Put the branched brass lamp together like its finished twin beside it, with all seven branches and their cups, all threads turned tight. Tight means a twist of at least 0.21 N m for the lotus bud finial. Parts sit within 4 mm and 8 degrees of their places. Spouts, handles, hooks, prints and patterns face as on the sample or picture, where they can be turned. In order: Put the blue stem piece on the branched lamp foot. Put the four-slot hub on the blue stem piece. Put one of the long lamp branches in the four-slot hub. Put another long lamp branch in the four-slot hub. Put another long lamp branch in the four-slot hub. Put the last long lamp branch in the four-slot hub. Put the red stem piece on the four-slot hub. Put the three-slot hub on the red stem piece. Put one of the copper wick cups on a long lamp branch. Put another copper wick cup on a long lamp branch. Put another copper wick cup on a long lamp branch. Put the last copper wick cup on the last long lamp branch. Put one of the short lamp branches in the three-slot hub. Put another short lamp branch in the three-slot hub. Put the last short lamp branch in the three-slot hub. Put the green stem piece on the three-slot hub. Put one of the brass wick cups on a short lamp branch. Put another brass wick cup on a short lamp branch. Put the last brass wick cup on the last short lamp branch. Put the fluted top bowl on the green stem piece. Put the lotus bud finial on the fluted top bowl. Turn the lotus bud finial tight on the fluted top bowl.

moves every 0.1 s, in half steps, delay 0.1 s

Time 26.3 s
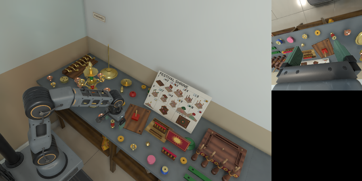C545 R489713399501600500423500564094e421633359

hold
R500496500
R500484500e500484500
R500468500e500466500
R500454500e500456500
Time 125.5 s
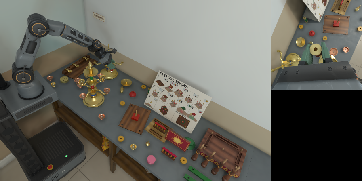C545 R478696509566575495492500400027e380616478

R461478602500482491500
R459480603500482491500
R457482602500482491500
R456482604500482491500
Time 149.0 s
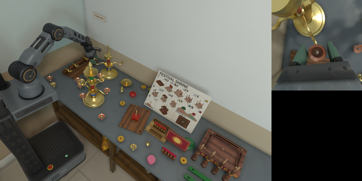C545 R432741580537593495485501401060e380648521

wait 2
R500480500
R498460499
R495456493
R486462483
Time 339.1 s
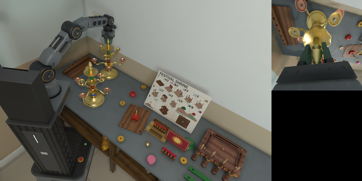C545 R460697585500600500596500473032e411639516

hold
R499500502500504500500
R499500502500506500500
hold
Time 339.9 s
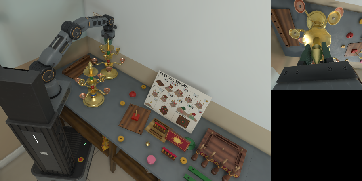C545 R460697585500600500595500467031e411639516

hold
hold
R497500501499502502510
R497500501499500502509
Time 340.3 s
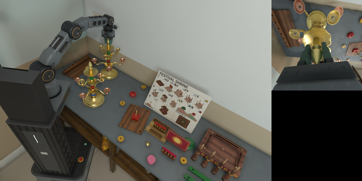C545 R460697585501600501594500466031e411639516

R497500501500500500500
hold
hold
hold
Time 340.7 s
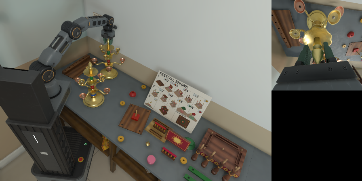C545 R460697585500600500594500466040e411639516

R501500498500492500500
R500500500500454500500
R500500500500414500500
R500500500500392500500
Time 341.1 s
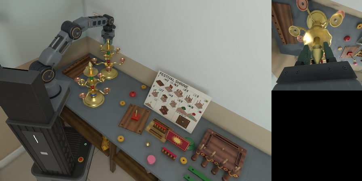C545 R460697585500600500599500487040e411639516

R500500500500388500500
R500498500500388500500
R500500500500388500500
R500500500500388500500
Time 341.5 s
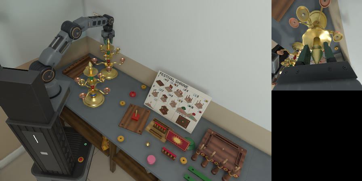C545 R460697585501600500577499563040e411639516

R500500500499388502500
R500500500499388502500
R500500500502388501500
R500500500502388501500
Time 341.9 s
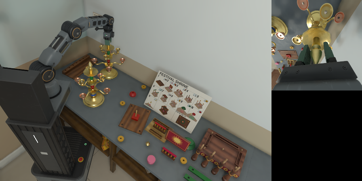C545 R460697585500600500507500600040e411640516

R501500498500388500500
R502500501500388500500
R500500500500388500500
R500500500500388500500
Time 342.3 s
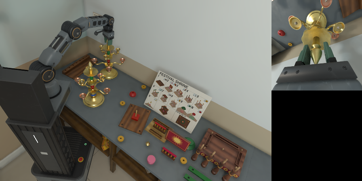C545 R460697585500600501432500573040e411639516

R500500500500388500500
R500500500500388500500
R500500500500388500500
R500500500500388500500
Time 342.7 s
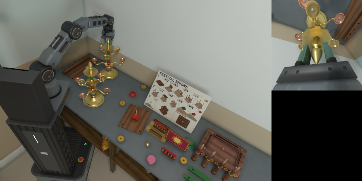C545 R460697585500600500400500500040e411640516

R500500500500388500500
R500500500500388500500
R500498500500388500500
R500500500500388500500
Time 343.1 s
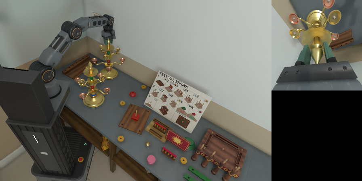C545 R460697585500600500432500427040e411640516

R500500500502388501500
R500500500502388501500
R500500500500388500500
R500500500500388500500
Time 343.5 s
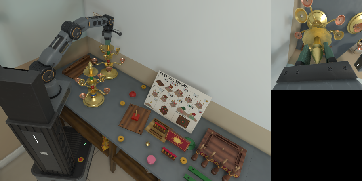C545 R460697585500600501497501400040e411639516

R500500500500396500500
R500500500500434500500
R500500500500474500500
hold
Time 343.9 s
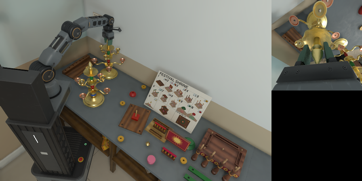C545 R460697585500600500561500421040e411640516

R500500500500500500493
hold
hold
hold
hold
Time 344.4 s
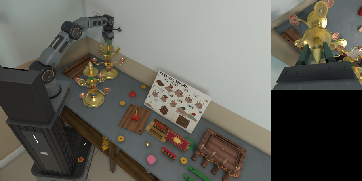C545 R460697585500600500563500422034e411640516

R498500499500500500493
hold
hold
R497500501500508500500
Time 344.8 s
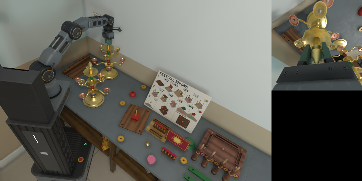C545 R460697584500600500563500422031e411639516

R497500501500546500493
R499500502500588500504
R499500502500612500500
R499500502500618500504
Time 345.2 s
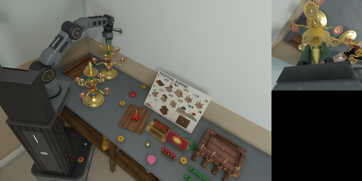C545 R460697584500600500526500404032e411639516

R498500503500616500500
R498500503500618500500
R499500502500616500500
R499500502500616500500
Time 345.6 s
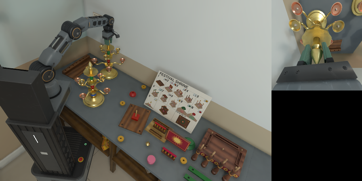C545 R460697584500600500446500416032e411639516

R501498503500618500500
R500498500500616500500
R500500500500616500500
R499500502498616499500
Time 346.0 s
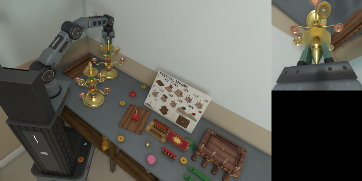C545 R460697585500600501401500483032e411639516

R498500499498616499500
R498500499500614500500
R498500499500616500500
R497500501500616500500
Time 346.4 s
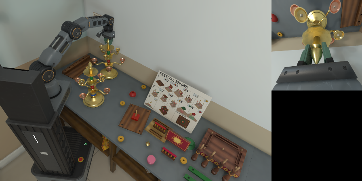C545 R460697585500600500421500562032e411639516

R497500501500616500500
R499500502500614500500
R499500502500616500500
R499500502500616500500
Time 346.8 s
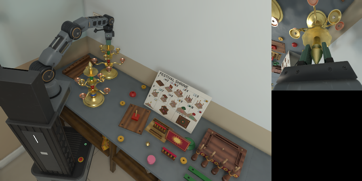C545 R460697584500600500493500600032e411639516

R498500503500616500500
R498500503500614500500
R499500502501614498500
R502500501501610498500
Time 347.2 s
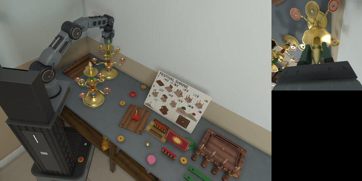C545 R460697585500600500569500573031e411640516

R500498500500586500500
R501498498500556500500
R500500500500530500500
R500500500500518500500
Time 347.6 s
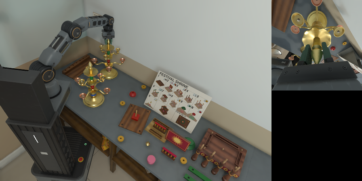C545 R460697585500600501596500527032e411639516

hold
hold
hold
R500500500500502500504
R500500500500512500500
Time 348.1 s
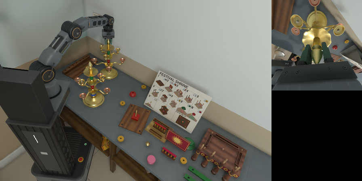C545 R460697585500600501597500523031e411639516

R500500500500530500500
R500500500500544500500
R500500500500548500500
R498500499500546500500
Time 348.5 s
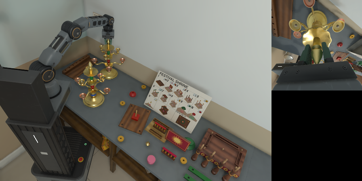C545 R460697585500600501600500505032e411639516

R498500499500542500500
R498500499500534500500
R498500499500524500500
hold
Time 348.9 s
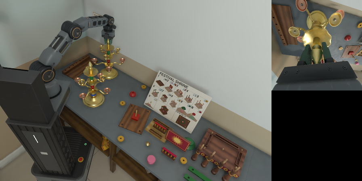C545 R460697585500600501597500474032e411639516

hold
R499500502500502500500
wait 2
R499500502500504500500
R499500502500506500500
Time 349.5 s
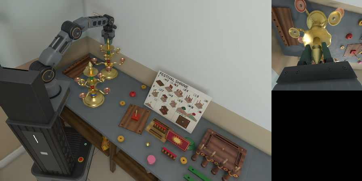C545 R460697585500600501596500471031e411639516

hold
hold
R497500501500506500500
R497500501500508500500
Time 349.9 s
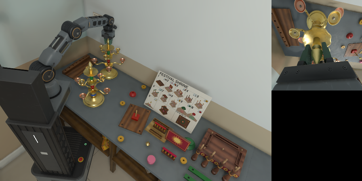C545 R460697585500600501595500469031e411639516

hold
hold
R498500499500502500510
R498500499500502500509
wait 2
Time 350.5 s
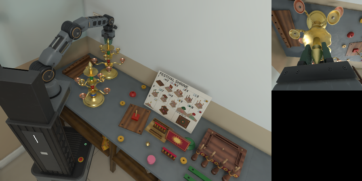C545 R460697585500600501594500466031e411639516

hold
hold
R500500500500492500500
R500500500500454500500
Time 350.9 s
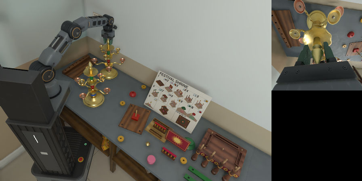C545 R460697585500600501594500465040e411639516

R500500500500414500500
R500500500500392500500
R500500500500388500500
R500500500500388500500
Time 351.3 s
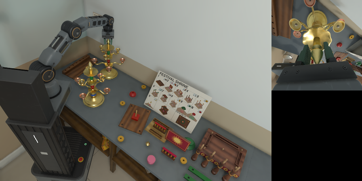C545 R460697585500600501599500517040e411639516

R500500500500388500500
R500500500500388500500
R500500500500388500500
R500498500500388500500
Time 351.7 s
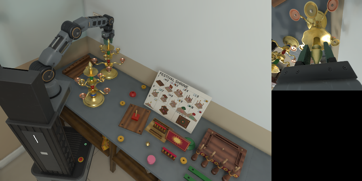C545 R460697585500600500563499577040e411639516

R500498500500388500500
R500500500500388500500
R500500500500388500500
R500500500500388500500
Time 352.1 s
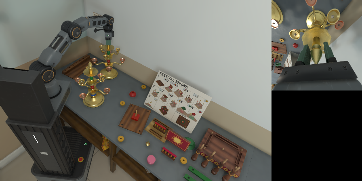C545 R460697585500600500476500597040e411639516

R500500500500388500500
R500500500500388500500
R500500500500388500500
R500500500500388500500
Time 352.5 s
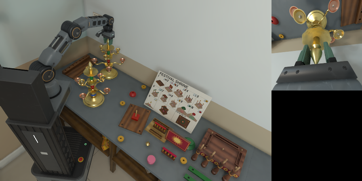C545 R460697585500600501418500558040e411639516

R500500500500388500500
R500500500500388500500
R500500500500388500500
R500500500500388500500
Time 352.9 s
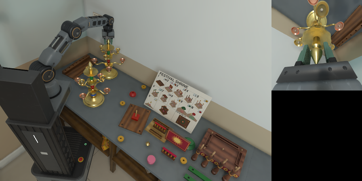C545 R460697585500600501402500480040e411639516

R500500500500388500500
R500500500500388500500
R500500500500388500500
R500500500500388500500
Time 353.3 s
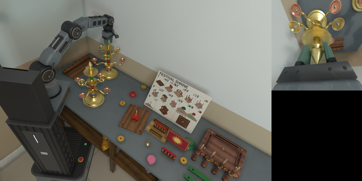C545 R460697585500600500448500414040e411639516

R500500500500388500500
R500500500500388500500
R500500500500394500500
R500500500500432500500
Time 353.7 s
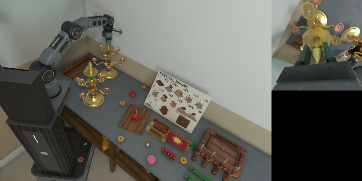C545 R460697585500600500537500407040e411639516

hold
hold
R500498500500500500493
hold
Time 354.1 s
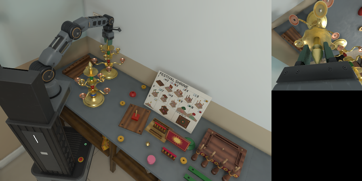C545 R460697585500600500563500422040e411639516

R500500500
hold
R500500500500500500493
R499500502500500500493
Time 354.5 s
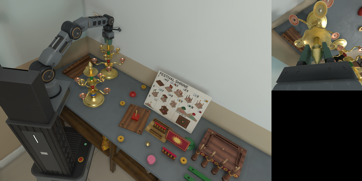C545 R460697585500600500563500422033e411639516

hold
hold
R499500502500508500493
R499500502500546500504
R499500502500588500500
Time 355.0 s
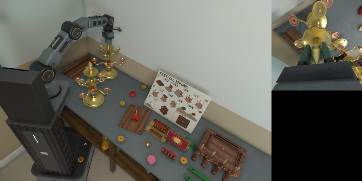C545 R460697584500600500558500419031e411639516

R497500501500612500500
R497500501500618500504
R498500503500618500500
R498500503500616500500
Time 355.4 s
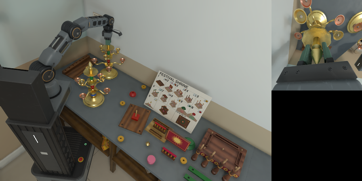C545 R460697584500600500485500401032e411639516

R501500503500616500500
R501500503500616500500
R499500502500616500500
R499500502500616500500
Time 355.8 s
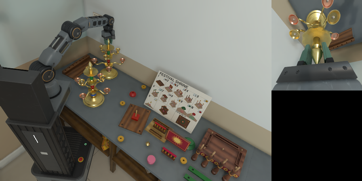C545 R460697584500600500417500444032e411639516

R500500500498616499500
R500500500498616499500
R499500502500616500500
R498500499500616500500
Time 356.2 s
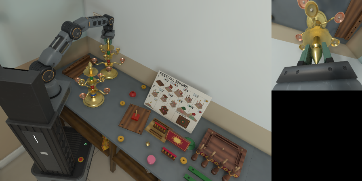C545 R460697585500600500403500524032e411640516

R498500499500616500500
R497500498500616500500
R497500501500616500500
R499500502500616500500
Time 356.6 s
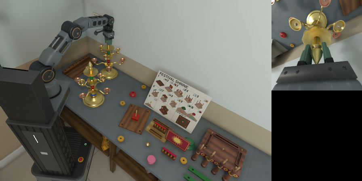C545 R460697584500600500453500588032e411639516

R499500502500616500500
R499500502500616500500
R499500502500616500500
R499500502500616500500
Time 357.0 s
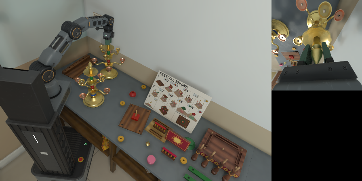C545 R460697584500600500534500594031e411639516

R499500502500614500500
R502500501500610500500
R499500502500586500500
R499500502498556499500
